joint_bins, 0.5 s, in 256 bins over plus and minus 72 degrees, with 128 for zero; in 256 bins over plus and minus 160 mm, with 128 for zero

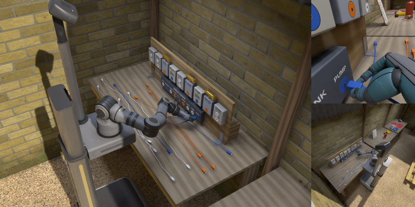R joints 58 101 72 108 15 -90 -11, 582 -86 61, 78 0 -63, 0 -100 0, 4, tips 13 27 105, 13 49 106, 6 37 56. Torso joints 584. Base. Camera -296 -1196 1318, 37 68 -63, 87 -49 -1

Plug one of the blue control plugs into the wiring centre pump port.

127 128 128 126 128 129 128 0 129 131 127 129 126 127 128 128 128 128 128 128 128
